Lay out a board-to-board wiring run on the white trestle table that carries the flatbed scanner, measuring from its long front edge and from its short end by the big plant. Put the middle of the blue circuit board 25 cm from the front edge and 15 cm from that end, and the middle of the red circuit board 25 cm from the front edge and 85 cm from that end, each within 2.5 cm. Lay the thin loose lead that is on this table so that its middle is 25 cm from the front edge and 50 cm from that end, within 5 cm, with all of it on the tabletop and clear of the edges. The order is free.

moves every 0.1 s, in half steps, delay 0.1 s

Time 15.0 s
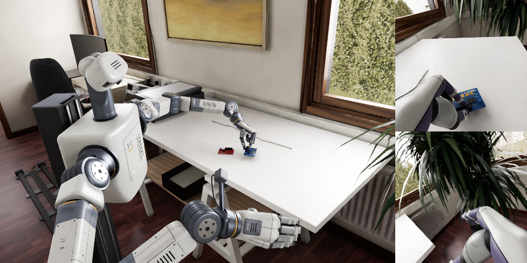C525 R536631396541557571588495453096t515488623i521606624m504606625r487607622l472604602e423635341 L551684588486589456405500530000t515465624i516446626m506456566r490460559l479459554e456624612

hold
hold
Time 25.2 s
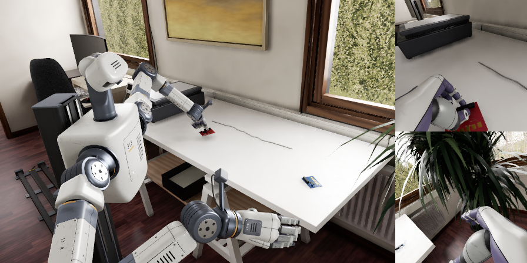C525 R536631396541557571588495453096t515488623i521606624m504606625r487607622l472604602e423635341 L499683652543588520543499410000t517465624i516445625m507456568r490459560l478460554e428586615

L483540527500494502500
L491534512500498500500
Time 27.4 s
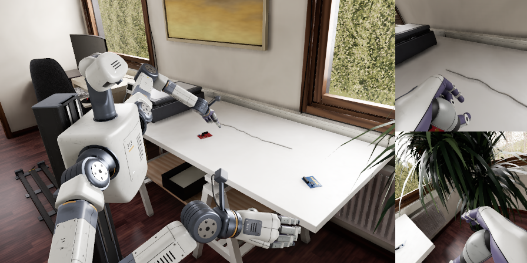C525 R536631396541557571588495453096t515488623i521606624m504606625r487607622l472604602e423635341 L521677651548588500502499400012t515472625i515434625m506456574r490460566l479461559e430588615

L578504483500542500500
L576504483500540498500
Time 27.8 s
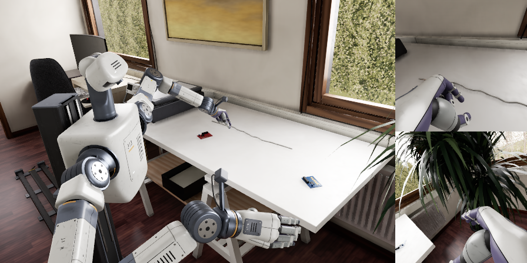C525 R536631396541557571588495453096t515488623i521606624m504606625r487607622l472604602e423635341 L536678647547587487474500403012t515472625i515434625m506456574r490460566l479461559e435594616

L575512485500540498500
L573514484500540498500
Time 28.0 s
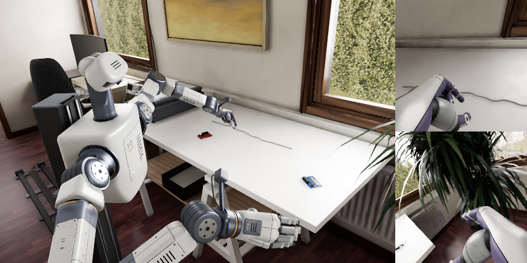C525 R536631396541557571588495453096t515488623i521606624m504606625r487607622l472604602e423635341 L543679645545587480461499408012t515472625i515434625m506456574r490460566l479461559e439598616

L569514485500536498500
L560518487500528498500
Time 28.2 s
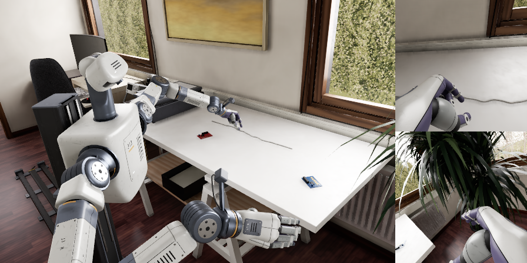C525 R536631396541557571588495453096t515488623i521606624m504606625r487607622l472604602e423635341 L550680643543587474449499414012t515472625i515434625m506456574r490460566l479461559e442604617

L548518489500520500500
L535516492502512500500
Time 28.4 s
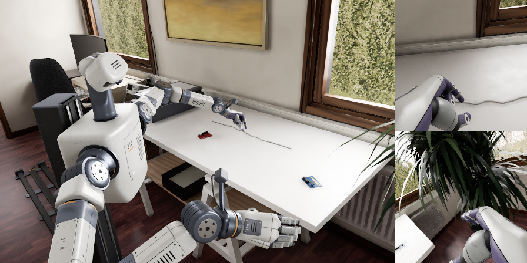C525 R536631396541557571588495453096t515488623i521606624m504606625r487607622l472604602e423635341 L556682642541586471442500419012t515472625i515434625m506456574r490460566l479461559e446610616

L520510492
L509504496
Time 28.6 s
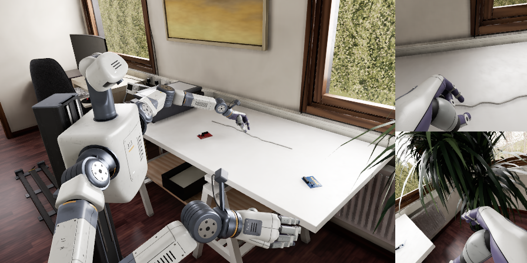C525 R536631396541557571588495453096t515488623i521606624m504606625r487607622l472604602e423635341 L559683641539587470439500421012t515472625i515434625m506456574r490460566l479461559e449615615

hold
hold
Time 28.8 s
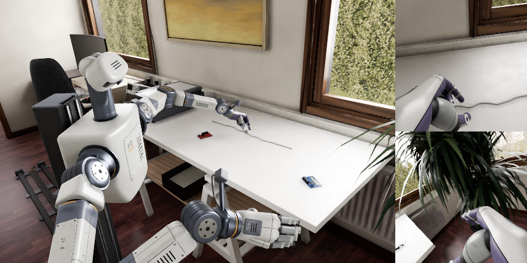C525 R536631396541557571588495453096t515488623i521606624m504606625r487607622l472604602e423635341 L560683641539587470439500421012t515472625i515434625m506456574r490460566l479461559e450616615

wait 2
L500502502
hold
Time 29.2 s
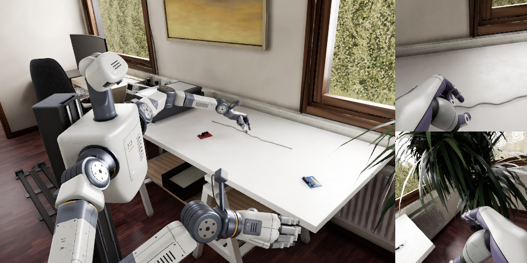C525 R536631396541557571588495453096t515488623i521606624m504606625r487607622l472604602e423635341 L560683641539587470439500421012t515472625i515434625m506456574r490460566l479461559e450616615

hold
hold
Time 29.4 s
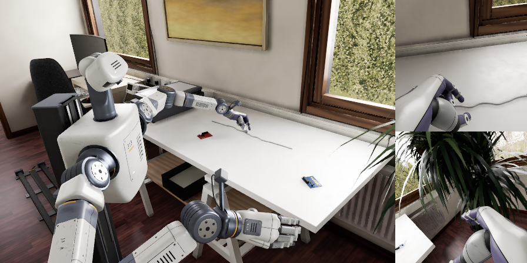C525 R536631396541557571588495453096t515488623i521606624m504606625r487607622l472604602e423635341 L560684641539587470439500421012t515472625i515434625m506456574r490460566l479461559e450616615

L506506499
L514512501
L522524501
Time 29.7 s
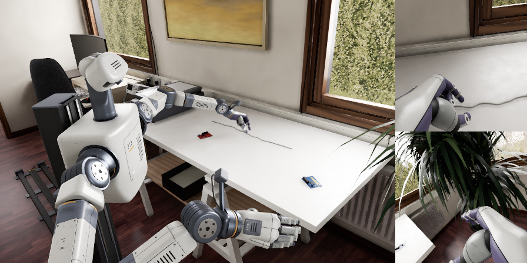C525 R536631396541557571588495453096t515488623i521606624m504606625r487607622l472604602e423635341 L560684641539587470439500421012t515472625i515434625m506456574r490460566l479461559e450617615

L524532502
L518534500
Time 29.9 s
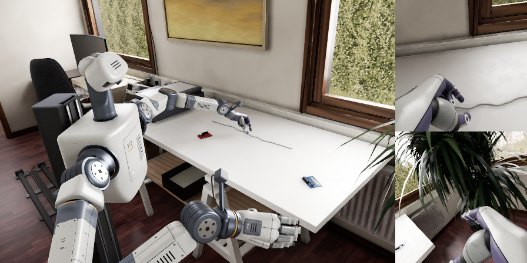C525 R536631396541557571588495453096t515488623i521606624m504606625r487607622l472604602e423635341 L562686641539587470439500421012t515472625i515434625m506456574r490460566l479461559e452620614

L510530502t500494500i500504500
L504522501
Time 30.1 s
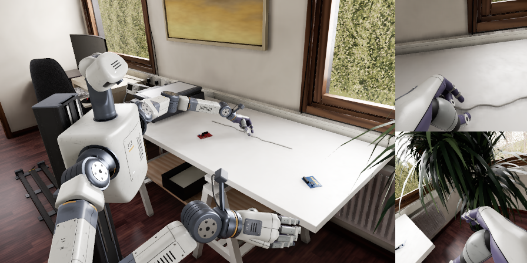C525 R536631396541557571588495453096t515488623i521606624m504606625r487607622l472604602e423635341 L564690641539587470439500421012t515472625i515434625m506456574r490460566l479461559e455623612

L500514500t500494500i500505500
L500510500t499494499i500505500
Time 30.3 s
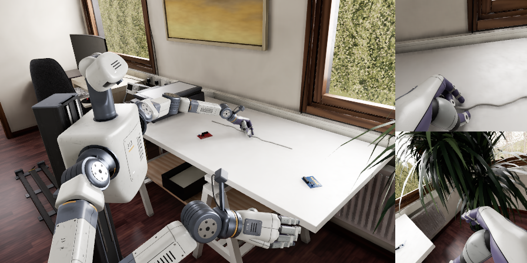C525 R536631396541557571588495453096t515488623i521606624m504606625r487607622l472604602e423635341 L565692642539587470439500421008t515469625i515437625m506456574r490460566l479461559e456625612

Li500505500
L502510500t499497499
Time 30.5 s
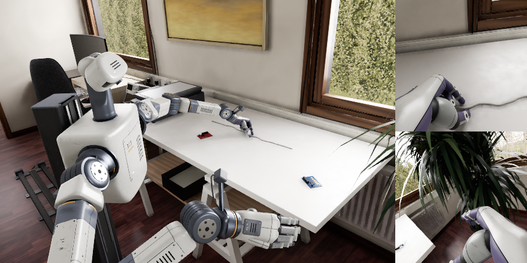C525 R536631396541557571588495453096t515488623i521606624m504606625r487607622l472604602e423635341 L564692641540587470439500421005t516467625i515439625m506456574r490460566l479461559e456625612

Lt499494499i501504499m500500499
Lt499490497i501508497m500500497r500500497l500500498
